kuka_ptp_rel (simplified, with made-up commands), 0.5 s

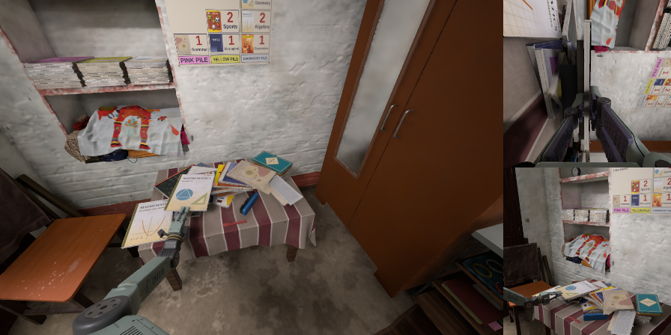R joints -71 66 124 61 96 -40 -89, 875 331 90, 100 1 0, 0 0 100, 9. Torso joints 621. Base. Head 0 36. Camera 244 0 816, 81 0 -59, 0 -100 0

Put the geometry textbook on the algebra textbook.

PTP_REL {A1 -4.13, A2 0.43, A3 1.20, A4 4.84, A5 0.02, A6 -0.27, A7 2.47}
GRIP(19.8)
